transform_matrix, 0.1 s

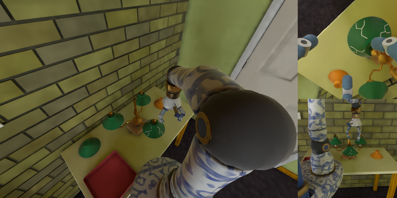R 362 -77 316, -1 -1 -100, 62 79 -1, 84, tips 0 -56 147, 41 24 147, -41 24 147. Base. Camera 19 129 813, 69 -19 -70, -27 -96 0
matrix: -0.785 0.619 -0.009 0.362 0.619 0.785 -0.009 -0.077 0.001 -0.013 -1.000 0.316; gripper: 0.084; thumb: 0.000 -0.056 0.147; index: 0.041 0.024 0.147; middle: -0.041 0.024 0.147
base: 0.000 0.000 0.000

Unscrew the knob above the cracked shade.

matrix: -0.662 0.749 0.001 0.389 0.749 0.662 -0.001 -0.039 -0.001 0.000 -1.000 0.296; gripper: 0.065; thumb: 0.000 -0.047 0.147; index: 0.030 0.018 0.147; middle: -0.030 0.018 0.147
